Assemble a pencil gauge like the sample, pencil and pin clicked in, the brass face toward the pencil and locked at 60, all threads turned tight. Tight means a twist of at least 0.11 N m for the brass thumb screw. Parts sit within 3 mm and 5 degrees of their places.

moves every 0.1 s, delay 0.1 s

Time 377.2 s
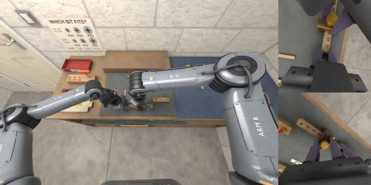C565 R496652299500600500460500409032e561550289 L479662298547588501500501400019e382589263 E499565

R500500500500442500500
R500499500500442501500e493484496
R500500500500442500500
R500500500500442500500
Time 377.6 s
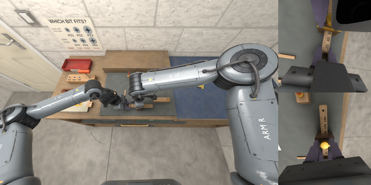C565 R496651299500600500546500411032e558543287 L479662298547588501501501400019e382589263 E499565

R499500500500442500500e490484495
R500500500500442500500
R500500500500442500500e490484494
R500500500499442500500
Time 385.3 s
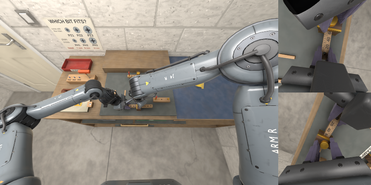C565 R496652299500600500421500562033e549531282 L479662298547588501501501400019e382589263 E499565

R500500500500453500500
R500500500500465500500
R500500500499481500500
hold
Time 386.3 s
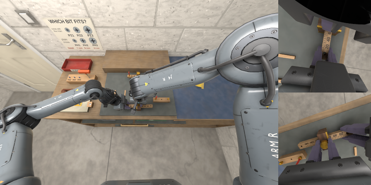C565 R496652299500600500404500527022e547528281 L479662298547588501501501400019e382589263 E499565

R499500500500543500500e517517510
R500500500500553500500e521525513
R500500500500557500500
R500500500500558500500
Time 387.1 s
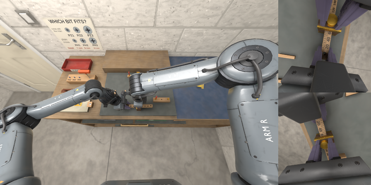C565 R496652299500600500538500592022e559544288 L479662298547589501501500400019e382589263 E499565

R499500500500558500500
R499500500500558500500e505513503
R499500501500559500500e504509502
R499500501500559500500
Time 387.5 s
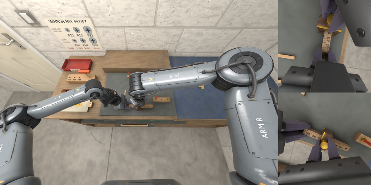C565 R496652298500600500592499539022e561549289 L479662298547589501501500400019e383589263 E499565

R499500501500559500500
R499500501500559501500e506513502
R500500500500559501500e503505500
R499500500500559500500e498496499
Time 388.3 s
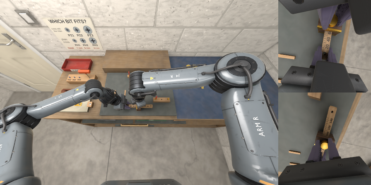C565 R496652298500600500520500402023e563553289 L479662298547589500500500400019e383589263 E499565

R499500501500560500500e500501500 L501500500
R500500501500560500500e500500500
R500500501501559500500e499500500
R500500500500557500500
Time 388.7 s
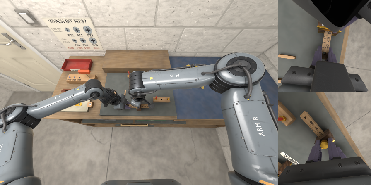C565 R496652299500600500436500423023e563554289 L479662298546589501500501400019e383589263 E499565

R500501500500548500500
R500501500500536500500e503508501
R500501500500521500500
hold
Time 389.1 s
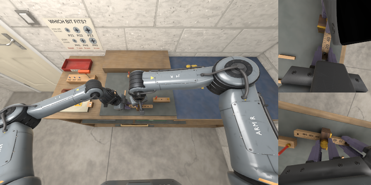C565 R496652299500600500406500467022e564557290 L479662298546589501500501400019e383589263 E499565

R500501499
hold
hold
R500501499499500500512 L500500500500499500521
hold
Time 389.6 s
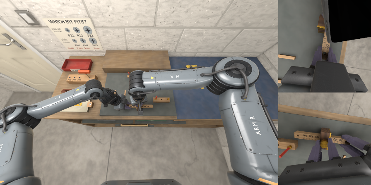C565 R496652299500600500405500468022e564557290 L479662298546589501500501400019e383589263 E499565

hold
R500500500500501500500
hold
hold
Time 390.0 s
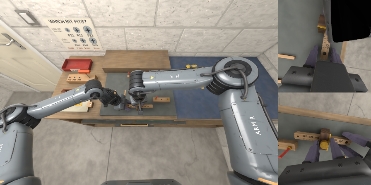C565 R496652299500600500405500469034e564557290 L479662298546589501501501400040e383589263 E499565

R500500500
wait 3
R500491500 L500491500
R503482501500498500494e503481497 L500480500
R516482504500489500500e516479496 L501467501
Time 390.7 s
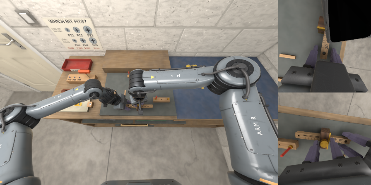C565 R497648299500600500405500468034e564553289 L479657298546589501501501400040e382587263 E499565

R532488508500479500500e529483494 L506459502500498500488
R544495511500472500500 L523469507500493500500
R549499512500468500500 L540485510499488500500
R552501512500466500500 L550495513499485500500
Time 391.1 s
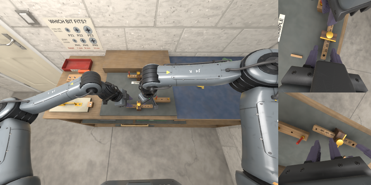C565 R517645304500600500430500429028e580548286 L491644302546589507514500401028e388583270 E499565

R551501512500466500500e537492486 L551499514500485500500
R551501512500466500500e534490484 L551501514500485500500
R551502512500466500500 L551502514501484500500
R550504512500467500500 L551502513501484500500
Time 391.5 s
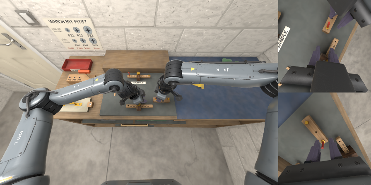C565 R537646309500600500469500405028e597544279 L511645307543589516534500406028e410585280 E499565

R545508511500470500500 L548504512500485499500e550498513
R529520507500480499500 L534514510500489499500e535504506
R512530503501491499500 L518525506500494500500
R502528500500497500500 L506525501
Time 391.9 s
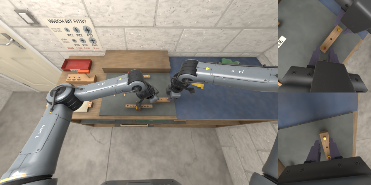C565 R550654312500600500499500400028e603548276 L527651312540589523550500413028e426587283 E499565

R501519500 L501518500
R500509501 L500509501
hold
hold
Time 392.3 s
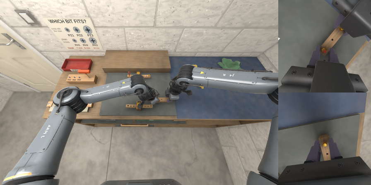C565 R551659312500600500500500400028e603551277 L527656312540589523550500413028e427590283 E499565

hold
R500499499 L500501500
R500499499501500500472 L500501501501499500472
hold
L500500500500500500500
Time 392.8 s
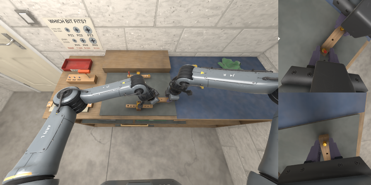C565 R551659312500600500500500400028e603551277 L527656312540588524550501414028e427590283 E499565

hold
hold
hold
hold
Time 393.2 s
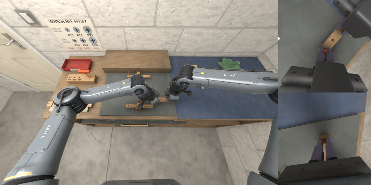C565 R551659312500600500500500400010e603551277 L527656312540588524550500413006e427590283 E499565

hold
R500499500 L500499500
R500495500e500494499 L500493500
R500490500e500491498 L500485500
R500485500 L499479501
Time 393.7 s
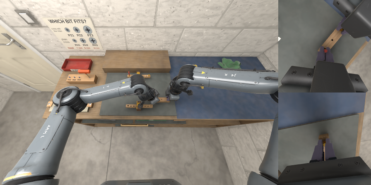C565 R551656312500600500500500400010e603549276 L527652312540588524550501414006e427589283 E499565

R498482500 L497477500
R490483497 L484481500
R481487492 L469487500
R472494489 L457494500
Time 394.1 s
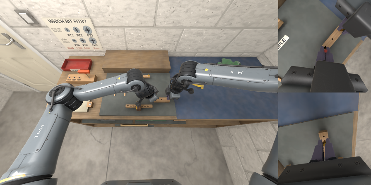C565 R545649310500600501500501400010e602545276 L518644312540588524550501414006e420585283 E499565

R469499487 L452499500e454498488
R468501487 L450500500e453496485
R468501487 L450500498
R468500487e477499510 L452500492
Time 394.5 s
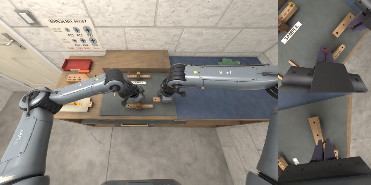C565 R531649304500600501500501400010e593545281 L496644311540588524550501414006e399584276 E499565

R470501487e476498509 L455501485
R473501489 L461501477
R478500491 L468500473
R485500494 L478500477
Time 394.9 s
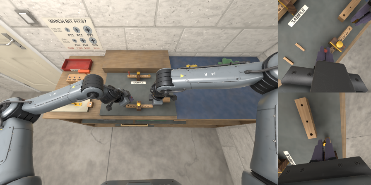C565 R520649299500600500500500400010e584545284 L479644301540588524550501414006e382584265 E499565

R490500497 L487500485
R496500499 L494500493
hold
R500500500 L500501500
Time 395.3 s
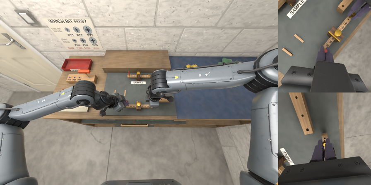C565 R518649298500600500500500400010e582545285 L477644298540588524550500413006e379583262 E499565

hold
L500500500
hold
R501501500 L500501500500500499500
R501504500 L500503500501500497500
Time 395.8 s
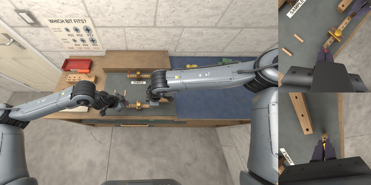C565 R518649299500600500500500400010e582546285 L477644298541588524550500413006e378584261 E499565

R501506499499500500500 L500505500502500497500
R500506499 L500508500501500498500
R500506500 L500510500
R500505500 L500511500
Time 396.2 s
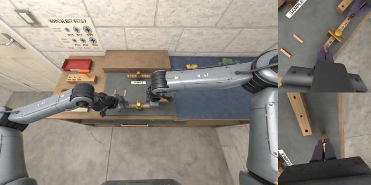C565 R518652298500600499500499400010e581547286 L477647298544586525550500413006e377586258 E499565

R500503500 L500511500
R501502500 L500510500
R500503500 L500509500
R500504500 L500508500
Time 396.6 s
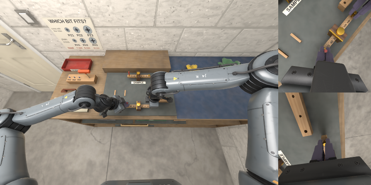C565 R518653298500600500500500400010e581548286 L477652298544586525550500413006e376589258 E499565

R500505500 L500507500
R500507500 L499505500
R500509500 L499505500
R500509500 L500506500
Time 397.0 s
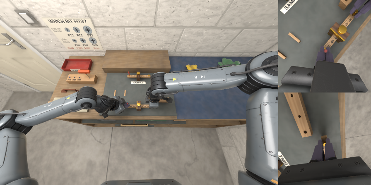C565 R518655298500600500500500400010e581550286 L477654298544586525550500413006e376590257 E499565

R500510499 L500508500
R501511499 L500509499
R500510499 L500510500
hold
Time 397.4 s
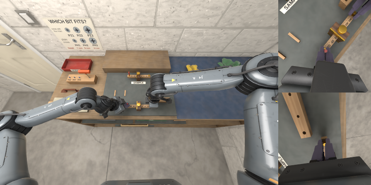C565 R518657298500600500500500400010e581551286 L477654298545586525550500413006e376590256 E499565

L500510499500499501500
hold
hold
R501506499 L500507499
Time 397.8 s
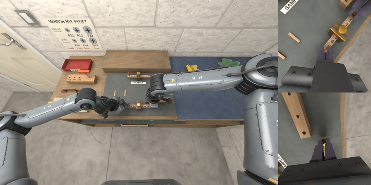C565 R518657298500600500500500400010e580551286 L477654298545586526550500414006e376590256 E499565

R501504499 L500505499
R501501500 L500502500
R501499500 L500500500
R501497500e500493499 L500497500
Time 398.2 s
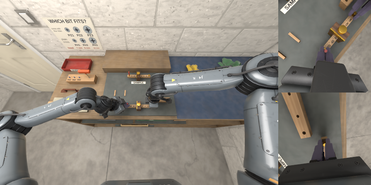C565 R518657298500600500500500400010e581551286 L477654298544586526550500414006e376590257 E499565

R501495500e499493499 L500496500
hold
L499499500
hold
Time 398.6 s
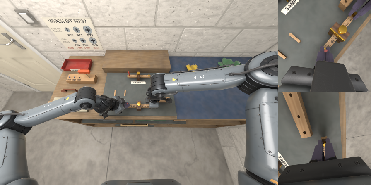C565 R518656298500600500500500400010e581549286 L477653298544586526551500414006e376590257 E499565

hold
R500501500 L500502500
R500503500 L499503500
R500503500 L499503500
R500502500500500500520 L500503500500500501524
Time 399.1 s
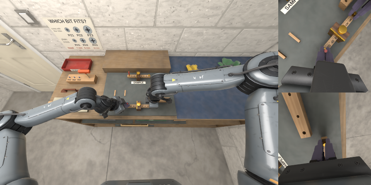C565 R518657298500600500500500400010e580550286 L477654298544586526550500414006e376590257 E499565

R501501500 L500502500e501497502
hold
hold
hold
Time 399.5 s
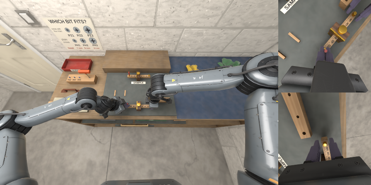C565 R518657298500600500500500400030e581550286 L477654298544586526550500414006e376590257 E499565

hold
hold
hold
R500499500 L500499500
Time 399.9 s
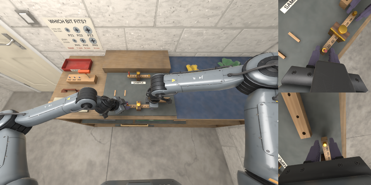C565 R518657298500600500500500400030e581550286 L477654298544586526550500414030e376590257 E499565

R500492500 L497493498
R501483500 L492486496
R505474501500500503500 L486477495
R512467500500500508500 L481469495
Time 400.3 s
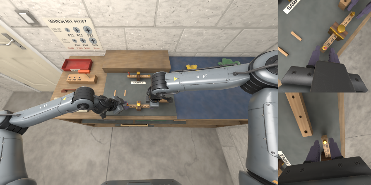C565 R520648298496600500500500400030e584546284 L473646296544586526551500414030e374586255 E499565

R520464500500500512500 L476465499
R524466500500500515500e560492466 L472465502
R524469500500500516500 L472467504
R523472500500500514500 L475471504
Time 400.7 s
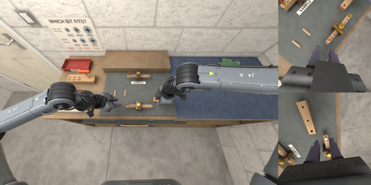C565 R529635298477597500500500400030e609543270 L462633297543586526551500414030e366577248 E499565

R517479500500499510500 L481478503
R511486500500499507500 L487485503
R505493500 L494493502
hold
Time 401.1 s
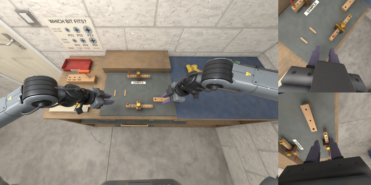C565 R534628298466594500500500400030e620544261 L456626298544586526550500414030e363573244 E499565

hold
hold
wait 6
L499500500
hold
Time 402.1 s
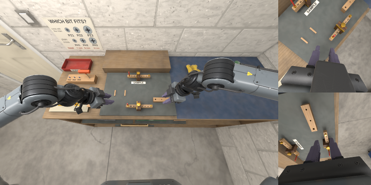C565 R534628298466594500500500400030e620544261 L456626298543586526550500414030e363573244 E499565

L500500500
hold
hold
hold
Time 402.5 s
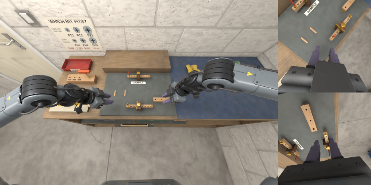C565 R534628298466594500500500400030e620544261 L456626298543586526550500414030e363573244 E499565

hold
hold
hold
hold
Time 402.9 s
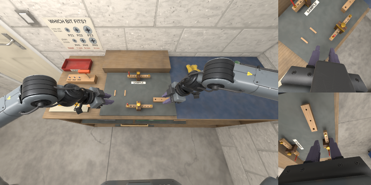C565 R534628298466594500500500400030e620544261 L456626298543586526550500414030e363573244 E499565

done
